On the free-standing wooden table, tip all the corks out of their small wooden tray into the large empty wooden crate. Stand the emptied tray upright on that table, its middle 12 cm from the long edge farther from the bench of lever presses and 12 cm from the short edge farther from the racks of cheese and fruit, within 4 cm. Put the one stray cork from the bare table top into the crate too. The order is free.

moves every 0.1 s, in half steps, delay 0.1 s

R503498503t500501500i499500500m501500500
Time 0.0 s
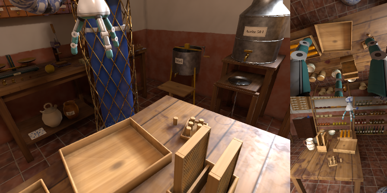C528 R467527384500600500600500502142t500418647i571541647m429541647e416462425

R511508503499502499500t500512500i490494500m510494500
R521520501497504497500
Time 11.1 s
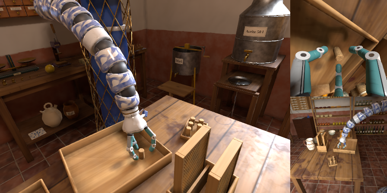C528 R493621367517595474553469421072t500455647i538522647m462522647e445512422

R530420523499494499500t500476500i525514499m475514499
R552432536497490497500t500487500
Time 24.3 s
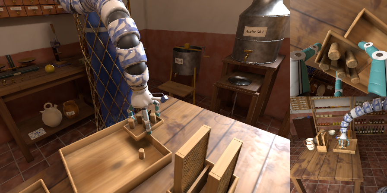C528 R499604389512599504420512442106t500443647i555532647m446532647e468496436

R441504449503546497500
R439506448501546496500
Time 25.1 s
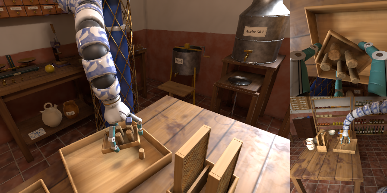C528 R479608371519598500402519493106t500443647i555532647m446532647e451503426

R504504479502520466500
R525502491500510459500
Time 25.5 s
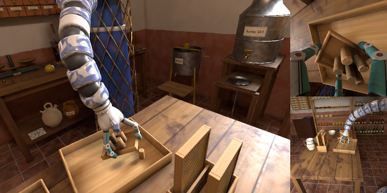C528 R480609367538592498408538504106t500444647i555532647m446532647e441503420

R535494501497500453500
R528490499497500453500
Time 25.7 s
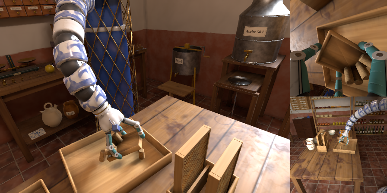C528 R483609367547588498412548504106t500444647i555532647m446532647e437504418

R514486500499500452500
R501482501497498451500
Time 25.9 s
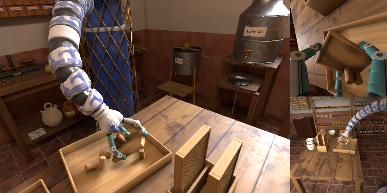C528 R486609366559581497419559504106t500444647i555532647m446532647e433507417

R490480502496500452500
R486480503496500452500
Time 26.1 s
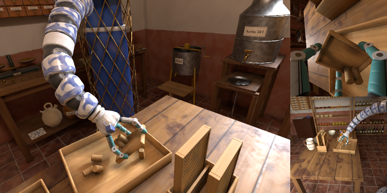C528 R487607366570572497428570504106t500444647i555532647m446532647e428512417

R487476502497500453500
R486478500499498452500
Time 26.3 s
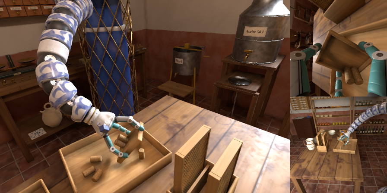C528 R486605366579561496439579503106t500444647i555532647m446532647e422517418

R483480500499498452500i469494499
R483478500499498452500
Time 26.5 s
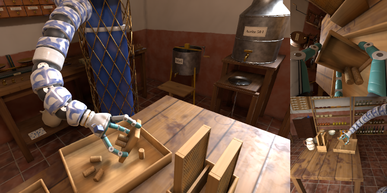C528 R485603366586550496450587503106t500444647i556532647m446532647e417522418

R484478502497500453500
R482480505497500453500
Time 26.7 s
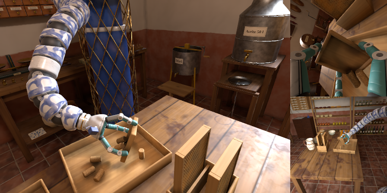C528 R484601366593537496463593502106t500444647i556533647m446532647e412529417

R480480503498500456500
R475482503498500459500
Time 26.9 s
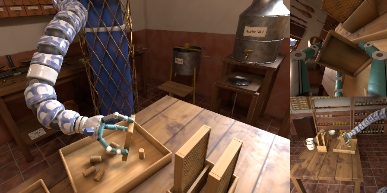C528 R483599366597524495476597501106t500444647i556533647m446533647e408536417

R475482503499500460500
R477480503499500460500
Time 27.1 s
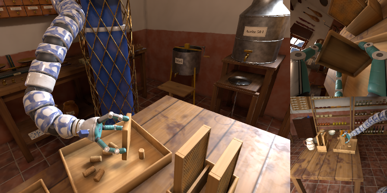C528 R480597366599510495490600500106t500444647i556533647m446533647e403543418

R477482503499500466500
R480484506499500469500
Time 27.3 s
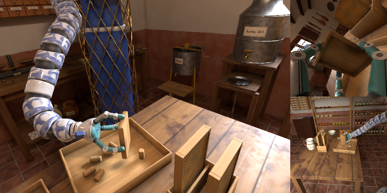C528 R478595366600498495502600500106t500444647i556533647m446533647e399550418

R486486506499500475500
R489496506501500482500e458570512
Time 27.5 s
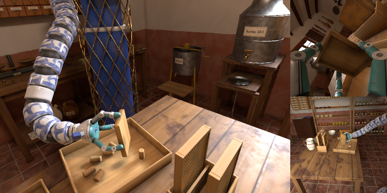C528 R476594366599490495510599499106t500444647i556533647m446533647e396557419

R493494504500500486500e460542504
R496488502498500490500e465520497
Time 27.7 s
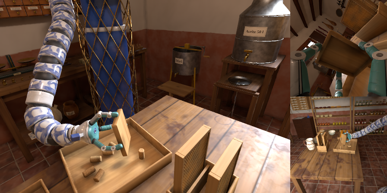C528 R476594367599485496515599500106t500444647i556533647m446533647e392563421

R497488503e479510496
Re489504500
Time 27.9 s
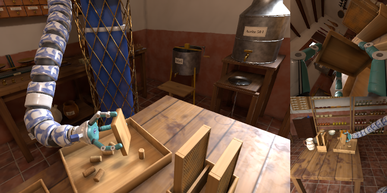C528 R475593366598481495519598499106t500444647i556533647m446533647e389566420

hold
hold
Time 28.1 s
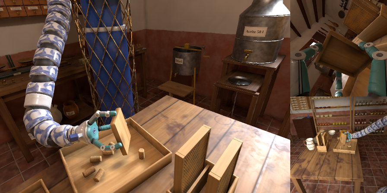C528 R475592366598481496519598499106t500444647i556533647m446533647e388566420

R502498504
hold
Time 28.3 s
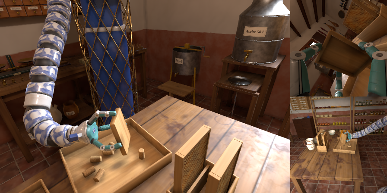C528 R475592366598481496519598499106t500444647i556533647m446533647e388566420

hold
hold
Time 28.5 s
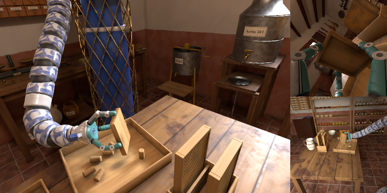C528 R475592366598481496519598499106t500444647i556533647m446533647e388566420

R503500503500500503500e499516513
R504500501502500507500e496536530
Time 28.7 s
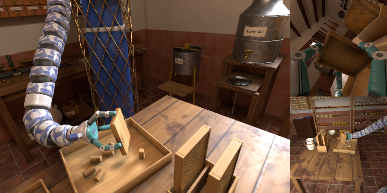C528 R475592366598481496519598499106t500444647i556533647m446533647e388567420

R507496504502500510500
R509486505500502514500
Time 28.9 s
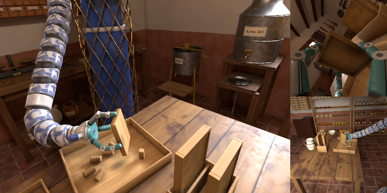C528 R475593366598483496517599499106t500444647i556533647m446533647e387569423

R511484505499502518500
R514482505501500523500
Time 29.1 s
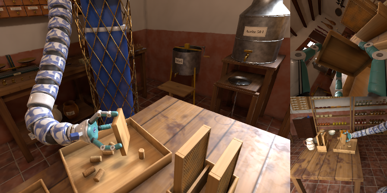C528 R476592367599488496512599500106t500444647i556533647m446533647e387574427

R516484504502500530500
R518480501501500537500
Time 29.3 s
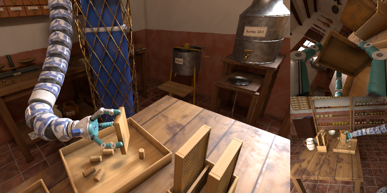C528 R477591367600496496504600500106t500444647i556533647m446533647e387576431

R524480507501500542500
R531484511498500545500
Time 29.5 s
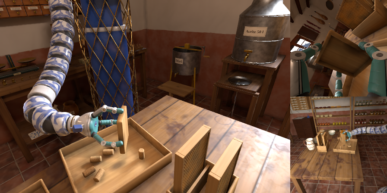C528 R478590367600507496493600501106t500444647i556533647m446533647e387575432

R539488520497496544500
R546492530494492538500
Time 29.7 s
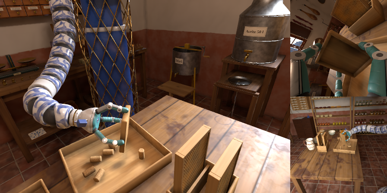C528 R481589368598521496479598500106t500444647i556533647m446533647e388572433

R550498540492488534500
R564504555489484531500
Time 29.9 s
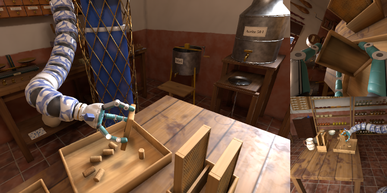C528 R483589369595530498470595499106t500444647i556533647m446533647e391569433

R575510569488478533500
R587514580487474534500
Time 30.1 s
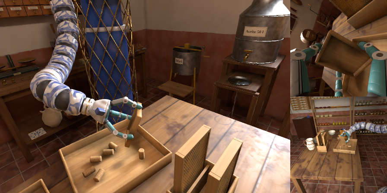C528 R490590375591541502459591494106t500444647i556533647m446533647e395566433

R591514584485472536500
R587518588484474537500
